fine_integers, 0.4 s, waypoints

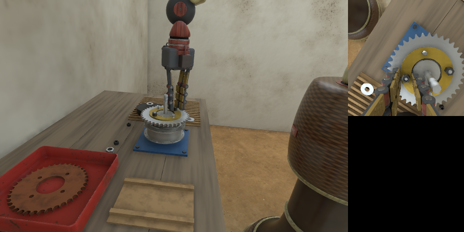R 622 139 128, -1 0 -100, 66 75 -1, 22. Camera 465 744 356, 23 -89 -40, -96 -28 6
62188,13939,12760,-11093,-29287,46,2198

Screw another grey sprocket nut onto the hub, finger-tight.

62104,14037,12737,-2658,-31257,23,904
